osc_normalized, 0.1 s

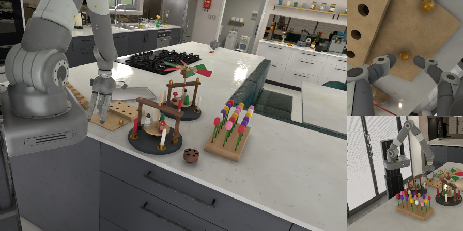R 354 326 42, -2 -3 -100, -60 -80 4, 32, tips 0 -29 176, 30 124 158, 0 26 178, -30 123 159. Base. Camera -23 -698 569, 56 71 -43, 82 -56 14

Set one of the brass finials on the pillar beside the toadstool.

[-0.001, -0.002, -0.016, 0.000, 0.000, 0.000, 0.58, 0.000, 0.000, 0.000, 0.000, 0.000, 0.000, 0.000, 0.000, 0.000, 0.000, 0.000, 0.000, 0.000, 0.000, 0.000]
